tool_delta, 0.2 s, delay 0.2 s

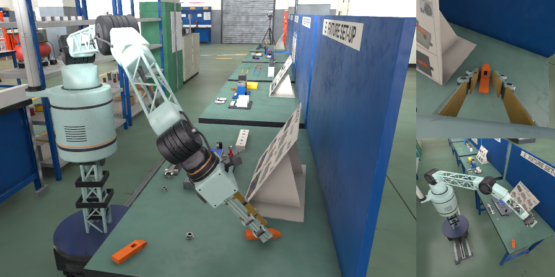R 143 555 789, 63 77 6, 9 0 -100, 46. Base. Camera 586, 0 35 94, 100 0 0

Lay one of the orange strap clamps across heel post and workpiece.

R500500500500500500476
